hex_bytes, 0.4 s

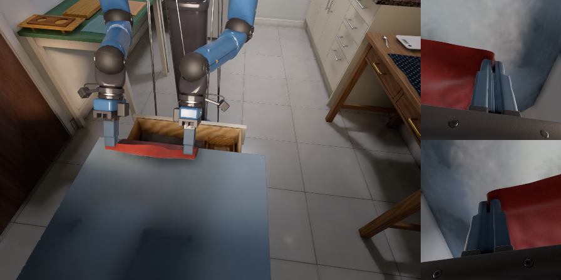R -270 506 417, -6 80 -60, 8 60 80, 2. L -47 506 393, -6 80 -60, -9 -60 -80, 2. Base. Camera 727, 2 76 65, 100 -3 0

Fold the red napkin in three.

80375E99E8BF802800F828078A499B73C7FE800F81800800800
